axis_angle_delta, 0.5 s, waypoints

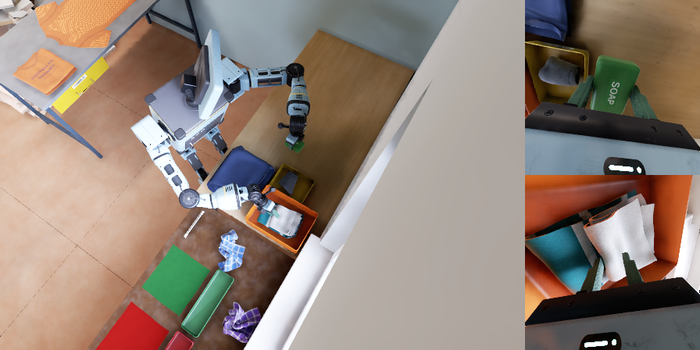R 664 -23 69, 56 15 -81, 79 20 58, 35. L 472 312 181, 0 0 -100, -21 98 0, 63. Base. Camera 1000 -356 1725, -30 25 -92, 68 73 -3

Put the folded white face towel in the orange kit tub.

right position: -2.2 -0.6 2.8; rotation: -0.24 0.97 -0.01 4.2
left position: 0.0 0.0 0.0; gripper: 5.3
base: 0.0 0.0 0.0
